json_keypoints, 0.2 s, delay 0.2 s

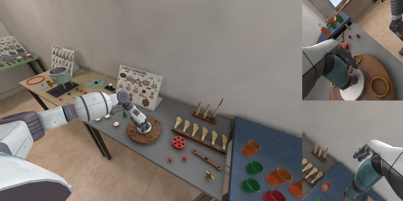R 560 -409 1332, 0 0 -100, 100 0 0, 119, tips 21 -14 152, 30 130 154, 6 130 155. L 569 244 847, 9 -13 -99, 25 96 -11, 17, tips 21 -39 153, 34 -75 155, 9 -77 154. Base. Head 18 42. Camera 106 26 1556, 71 23 -67, 31 -95 0
{"right": {"points": [560.0, -409.4, 1451.7, 490.6, -409.4, 1331.6, 629.6, -409.2, 1331.8], "thumb": [21.3, -13.5, 151.9], "index": [29.9, 129.6, 153.6], "middle": [5.7, 130.3, 154.5]}, "left": {"points": [558.3, 260.1, 965.8, 573.2, 261.9, 845.3, 564.0, 226.1, 849.3], "thumb": [21.0, -38.6, 152.9], "index": [34.4, -75.3, 154.6], "middle": [8.9, -76.8, 154.1]}, "base": [0.0, 0.0, 0.000], "head": [0.315, 0.733]}

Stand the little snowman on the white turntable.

{"right": {"points": [560.1, -409.6, 1451.5, 490.7, -409.6, 1331.5, 629.7, -409.5, 1331.6], "thumb": [21.3, -13.4, 152.0]}, "left": {"points": [558.2, 260.2, 956.1, 571.3, 254.7, 836.5, 565.9, 233.7, 838.8], "thumb": [23.0, -54.5, 148.6], "index": [32.5, -66.5, 151.6], "middle": [8.8, -70.7, 152.0]}, "base": [0.1, 0.0, 0.000]}
